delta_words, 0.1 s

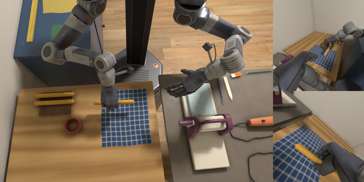R -74 864 257, 0 100 0, 11 0 -99, 16, tips 15 31 124, 21 62 125, 4 62 125, -13 62 121, -28 59 109. L 205 732 325, -44 82 36, 63 -1 78, 96, tips 15 12 123, 21 -106 124, 4 -106 125, -13 -107 122, -28 -104 102. Base. Camera 939, 4 94 35, 100 -4 0

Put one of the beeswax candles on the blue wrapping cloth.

R right 44 down 4 away 4 tipaway 0 close 15t499523491i499487496m501492497r500496499l500501500 L right 0 tipaway 0
